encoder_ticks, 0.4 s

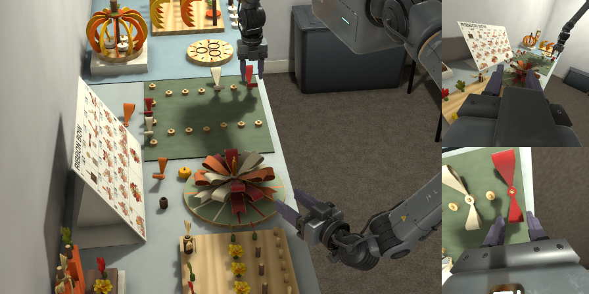R joints 58 100 -128 120 -23 -23 17, 107 -475 81, 0 0 -100, -97 24 0, 46. L joints -5 77 -55 99 17 59 44, 317 284 221, 33 -95 -1, -95 -33 -1, 49. Torso joints 737. Base. Camera 838 1339 1255, -26 -76 -60, -94 34 -2
2711,3182,597,3415,1787,1787,2242,46,1990,2919,1423,3174,2246,2721,2548,49,737,0,0,2048

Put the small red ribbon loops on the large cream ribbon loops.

2688,3108,565,3366,1850,1786,2263,46,1990,2918,1423,3174,2246,2721,2548,49,737,0,0,2048
